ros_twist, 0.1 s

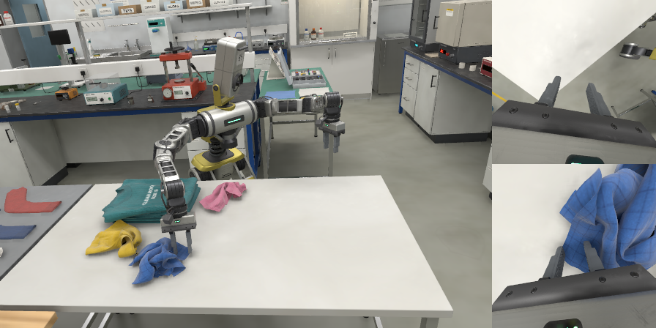R 588 -555 821, 26 -15 -95, -50 -87 0, 37. L 574 178 963, 0 -1 -100, -100 10 0, 50. Base. Camera 1534 -889 1571, -76 50 -42, 58 81 -8

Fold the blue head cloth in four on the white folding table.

right_twist: {linear: {x: 0.000, y: 0.000, z: -0.019}, angular: {x: 0.00, y: 0.00, z: 0.00}}
right_gripper: {position: 0.037}
left_twist: {linear: {x: 0.000, y: 0.000, z: 0.000}, angular: {x: 0.00, y: 0.00, z: 0.00}}
left_gripper: {position: 0.050}
cmd_vel: {linear: {x: 0.000, y: 0.000}, angular: {z: 0.00}}
